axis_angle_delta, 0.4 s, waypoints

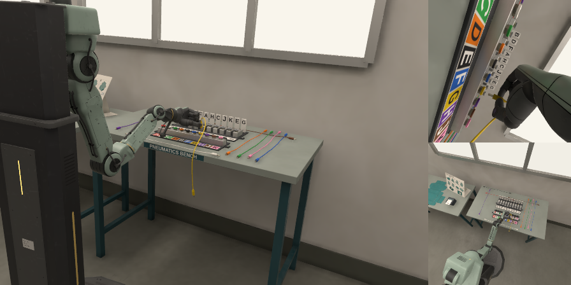R 692 -236 953, 35 -90 -24, 93 35 3, 0, tips 22 42 129, 25 66 131, 8 55 75, -14 52 67. Base. Camera -875 -831 1400, 90 30 -31, 34 -94 7

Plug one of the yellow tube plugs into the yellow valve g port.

position: 0.0 0.0 0.0; thumb: 0.1 0.7 -0.3; index: 0.2 -0.9 -0.6; middle: 0.0 0.0 0.0; ring: 0.0 0.0 0.0
base: 0.0 0.0 0.0
